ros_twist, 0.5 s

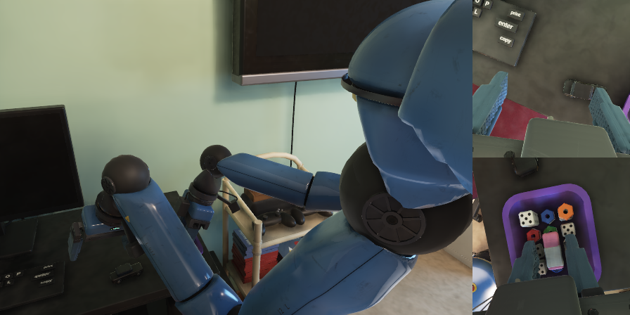R 539 329 759, 0 42 -91, 100 -1 0, 32. L 504 501 830, 42 28 -87, 21 -96 -21, 94. Camera -106 469 1282, 83 -37 -41, -40 -92 1

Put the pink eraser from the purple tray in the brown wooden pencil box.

right_twist: {linear: {x: -0.001, y: -0.001, z: 0.001}, angular: {x: 0.00, y: 0.00, z: 0.00}}
right_gripper: {position: 0.000}
left_twist: {linear: {x: 0.000, y: 0.000, z: 0.000}, angular: {x: 0.00, y: 0.00, z: 0.00}}
left_gripper: {position: 0.094}
